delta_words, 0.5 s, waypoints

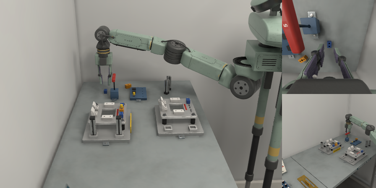R -190 602 1540, 0 100 0, -100 0 2, 30. Base. Camera 669, 0 40 92, 100 1 0

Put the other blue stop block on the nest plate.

R left 2 down 14 near 6 tipaway 0 B500500500
